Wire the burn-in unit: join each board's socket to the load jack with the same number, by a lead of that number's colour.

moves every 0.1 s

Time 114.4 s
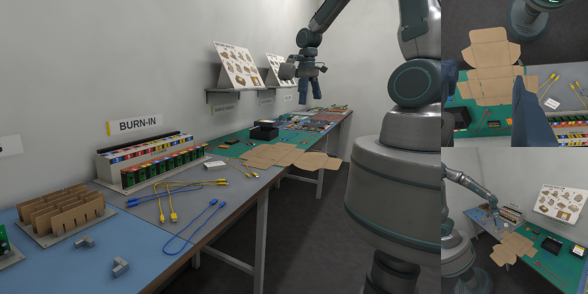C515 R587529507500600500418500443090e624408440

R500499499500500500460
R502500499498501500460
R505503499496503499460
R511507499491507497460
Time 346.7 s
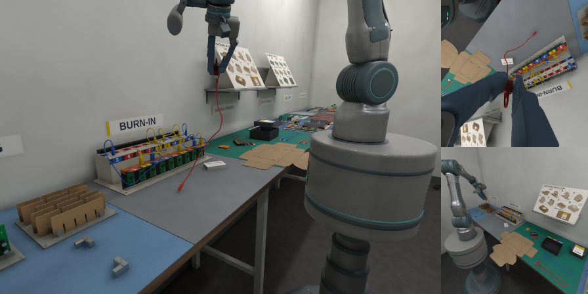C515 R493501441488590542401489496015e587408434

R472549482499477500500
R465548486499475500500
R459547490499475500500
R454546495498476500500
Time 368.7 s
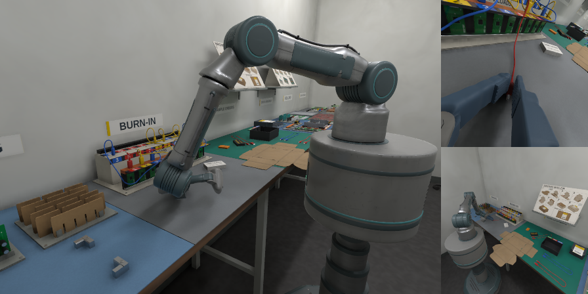C515 R467595443494550586599491512009e519483406

hold
hold
R501497500
R502495497
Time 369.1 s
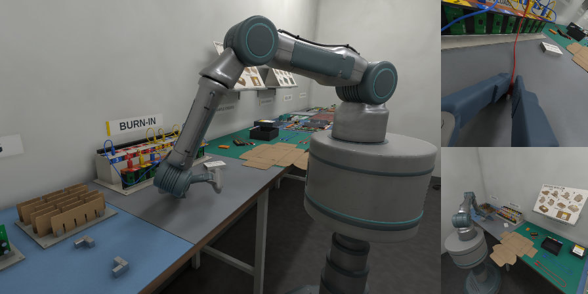C515 R467595443494550586599491512009e519483406

R505492490500499500500
R508490481501498500500
R512490468501498500500
R515493457500497500500
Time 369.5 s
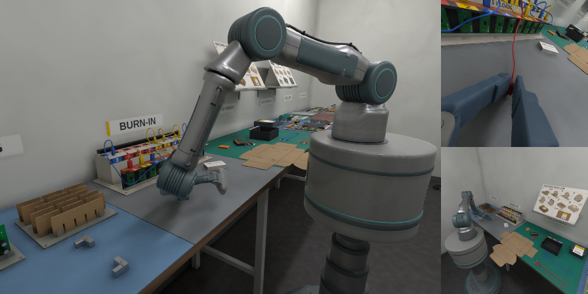C515 R470592432492550586599491515009e522480400

R517498453500497500500
R516502455500497500500
R512505466
R508506477
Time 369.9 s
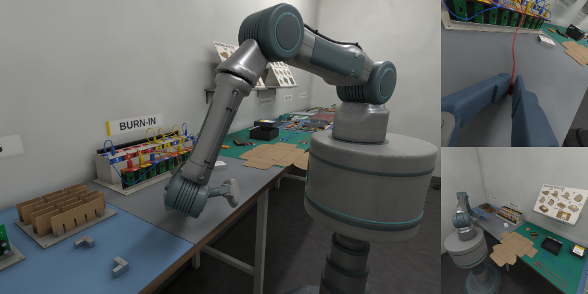C515 R476593416488549586598491518009e527481389

R505505488
R503503495
R502501499500499500500
hold
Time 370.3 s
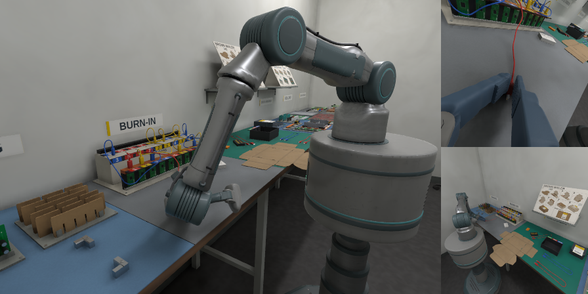C515 R477595413488550586598491519009e528484386

R501499500
hold
hold
R501498500500500501511
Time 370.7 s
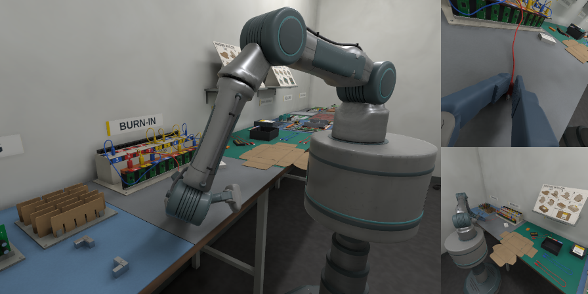C515 R477595413488549586598491519009e528484386

hold
hold
hold
hold
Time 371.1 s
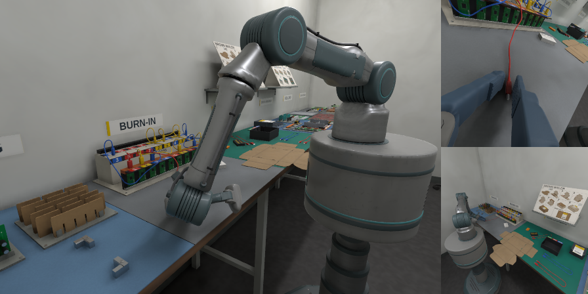C515 R477595413488549586598492519020e528484386

hold
R502497501499501500500
R502494501498503501500
R502490501496508504500
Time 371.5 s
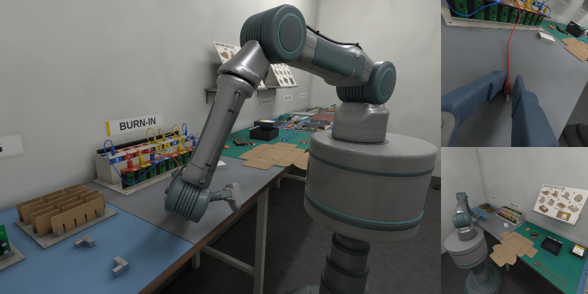C515 R477594413490551585598493516020e528482387

R503488502493515506500
R503487503489526509500
R503487503486535512500
R503488502483542513500
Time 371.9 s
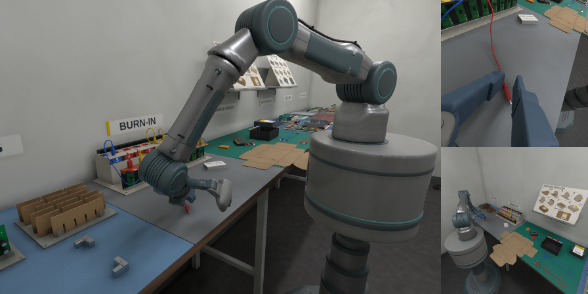C515 R478589414515565575597507475020e525477394

R503488501482546513500
R502488500483549510500
R502488499484550507500
R501488499484549504500
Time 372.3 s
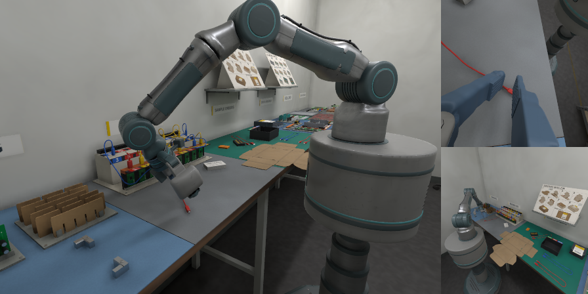C515 R478585413545583534556504417020e520472411

R501487499484549501500
R500486498485549498500
R499486498485549494500
R499485497485548491500
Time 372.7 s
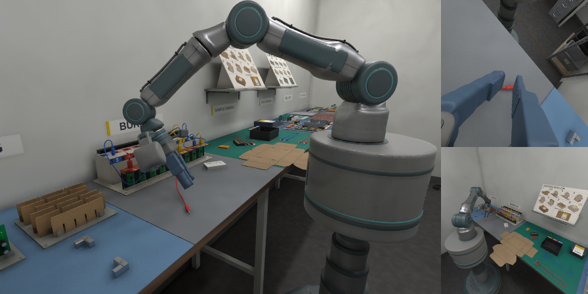C515 R477579412554582480488484402020e518468430

R499484498484547488500
R498483498484546485500
R497485499484545482500
R497488499484541481500
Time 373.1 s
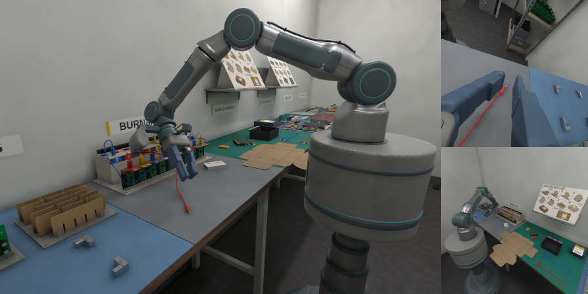C515 R475573412540560431427476436020e518468448

R497493499485535481503
R498504498488526484500
R500515497492517487500
R502526495495509491500
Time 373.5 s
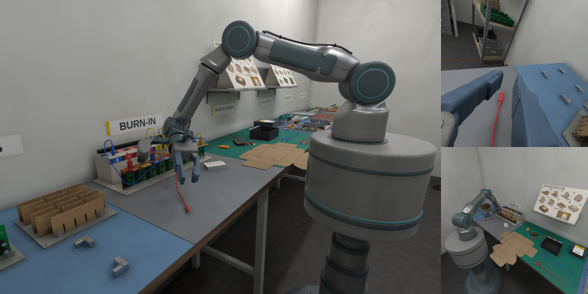C515 R474576411524541412406488468023e517474458

R503531495497503495500
R503531495499500498500
R503526496500499499500
R503518497
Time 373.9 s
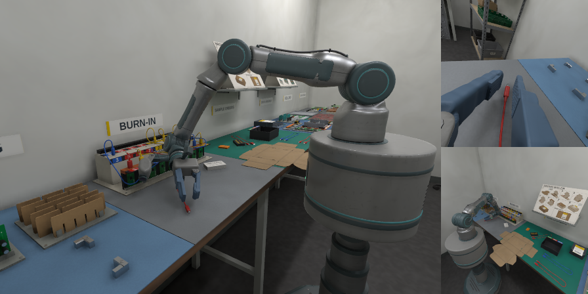C515 R474589409525539411405491469023e514486458

R502510499
R501503500500500500500
hold
R502499500
hold
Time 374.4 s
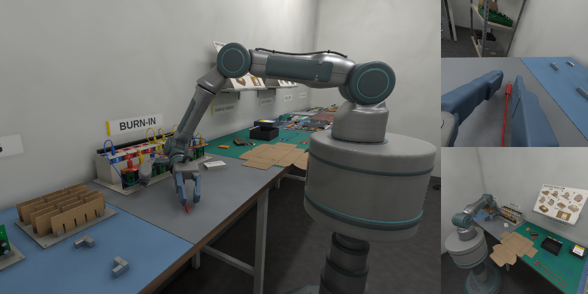C515 R474591409526538411405491469023e513489458

hold
R501501499501498500500
R500503499501496500500
R500504498
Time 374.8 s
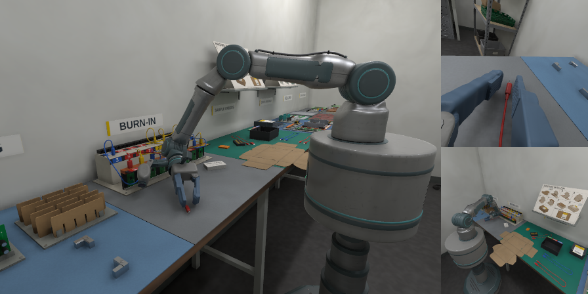C515 R474592408529539413407492465023e513491457

R501504500
R502504500
R501504501
R501504500500499500500
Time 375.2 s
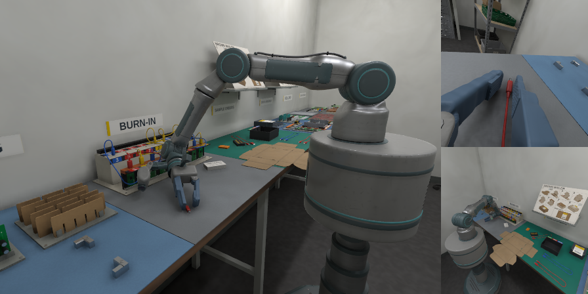C515 R474595408529539413407491465023e512493457

R501504500
R501498500
R501498500
hold
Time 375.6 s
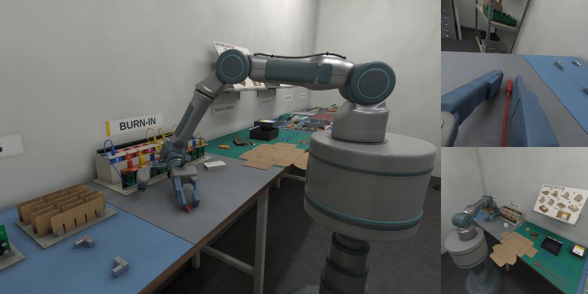C515 R474595408530539413407492465023e512494456

hold
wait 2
R502499499500497501500
R503499499500495501500
R503499499500496500500
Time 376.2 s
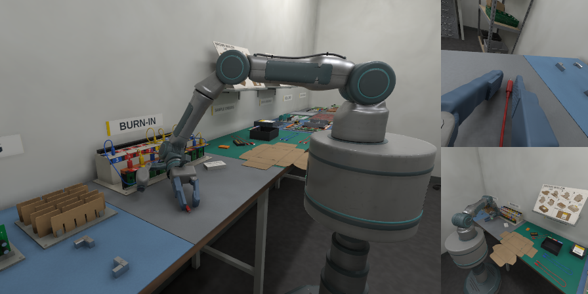C515 R474595408533539414408491461023e512495456

R503499499
hold
R502499500499500501477
R502499500
